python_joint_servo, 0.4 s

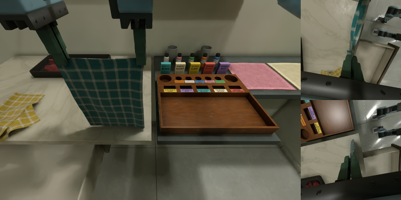R joints 148 5 -80 73 110 -108 -16, 493 20 1068, -1 0 -100, -100 0 1, 4. L joints 155 38 -92 94 -63 106 -31, 494 194 1066, 0 0 -100, -100 0 0, 3. Torso joints 299. Base. Head 0 45. Camera 228 0 1202, 71 0 -71, 0 -100 0
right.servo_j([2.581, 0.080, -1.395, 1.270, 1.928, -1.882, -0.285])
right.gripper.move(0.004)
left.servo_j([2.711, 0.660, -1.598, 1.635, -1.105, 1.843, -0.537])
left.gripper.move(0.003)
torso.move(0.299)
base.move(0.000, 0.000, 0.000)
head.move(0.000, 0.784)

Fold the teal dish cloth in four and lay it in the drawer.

right.servo_j([2.582, 0.077, -1.395, 1.269, 1.928, -1.884, -0.282])
right.gripper.move(0.005)
left.servo_j([2.712, 0.664, -1.598, 1.639, -1.105, 1.844, -0.538])
base.move(-0.004, 0.007, 0.000)
